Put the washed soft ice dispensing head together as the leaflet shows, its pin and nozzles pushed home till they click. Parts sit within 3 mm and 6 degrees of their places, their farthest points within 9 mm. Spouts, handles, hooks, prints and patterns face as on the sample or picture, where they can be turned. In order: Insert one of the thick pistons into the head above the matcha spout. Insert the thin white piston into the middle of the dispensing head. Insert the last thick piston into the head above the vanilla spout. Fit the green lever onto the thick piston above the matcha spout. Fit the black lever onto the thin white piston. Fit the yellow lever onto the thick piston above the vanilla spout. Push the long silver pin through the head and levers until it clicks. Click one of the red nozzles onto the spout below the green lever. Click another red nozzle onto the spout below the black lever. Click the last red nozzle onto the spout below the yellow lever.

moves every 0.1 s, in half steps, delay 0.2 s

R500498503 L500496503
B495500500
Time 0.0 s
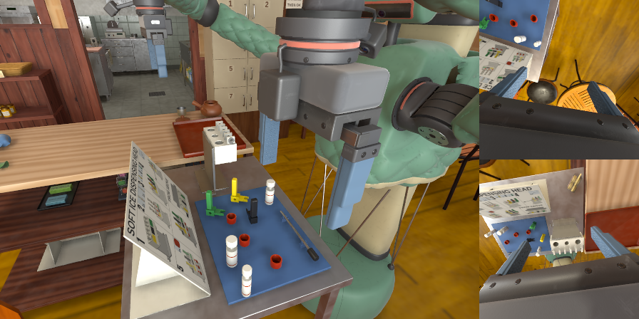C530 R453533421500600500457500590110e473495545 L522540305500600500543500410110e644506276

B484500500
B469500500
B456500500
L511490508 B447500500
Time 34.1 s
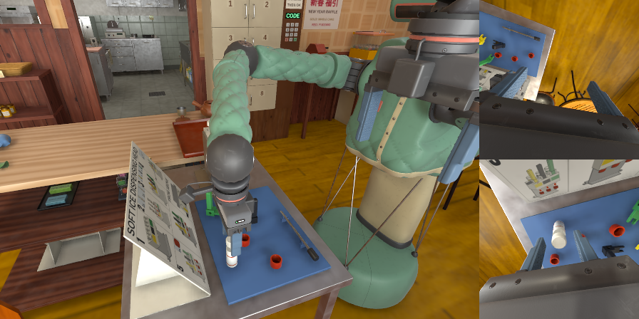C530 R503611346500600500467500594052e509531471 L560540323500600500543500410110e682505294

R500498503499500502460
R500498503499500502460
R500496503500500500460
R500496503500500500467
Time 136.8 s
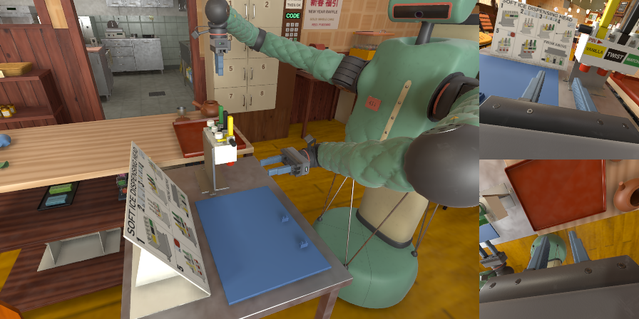C530 R486552508500600500471500596036e532527621 L527607416406505467467500594050e587546323

hold
hold
hold
L501498498
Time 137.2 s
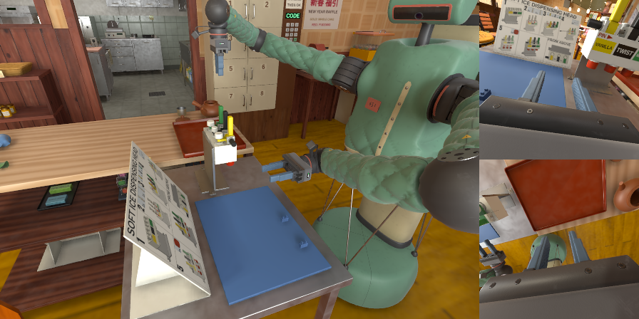C530 R486551509500600500471500596036e532528621 L527608415406505467467500594050e590551320

hold
hold
hold
hold
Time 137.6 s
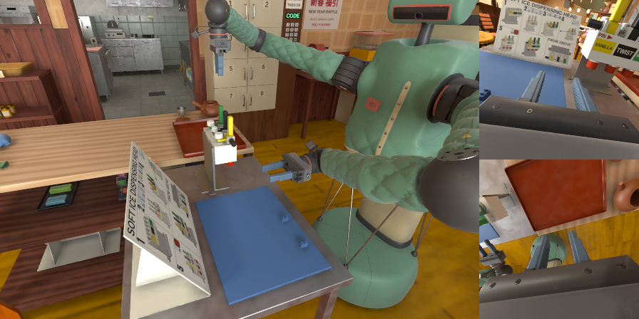C530 R486551508500600500471500596036e532528621 L527608414406505467466500594050e590551320

hold
hold
hold
hold
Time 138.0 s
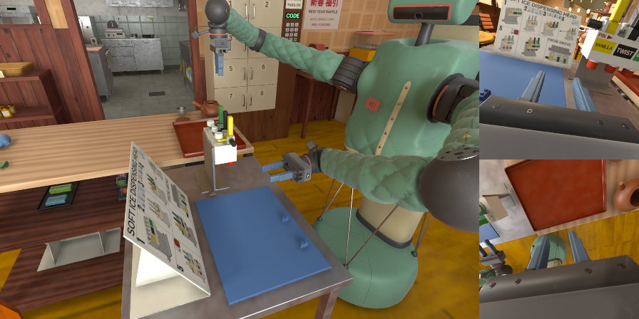C530 R486551508500600500471500596036e532528621 L527608414406505467466500594050e590551320

hold
hold
hold
hold
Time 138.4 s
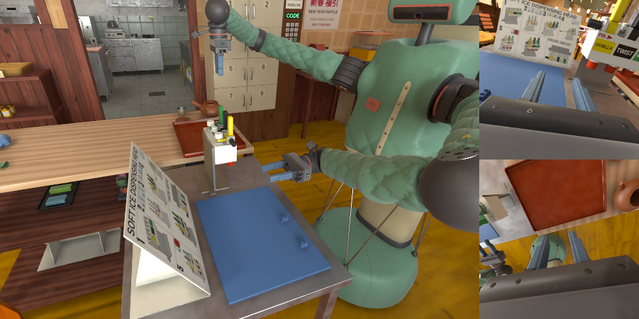C530 R486551508500600500471500596036e532528621 L527608414406505467466500594050e590551320

done
